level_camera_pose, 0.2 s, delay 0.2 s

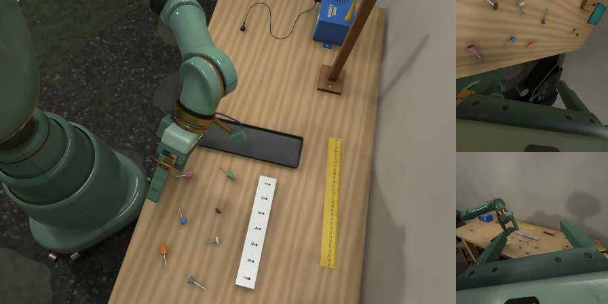R -390 402 43, 99 7 15, 16 -26 -95, 110. L -103 611 217, -38 75 -54, -25 -65 -72, 110. Camera 1573, 1 91 41, 100 -1 0
R402600261599507515516474405110 L474653304462575446475435428110

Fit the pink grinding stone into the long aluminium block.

L475664316456589485508487401110
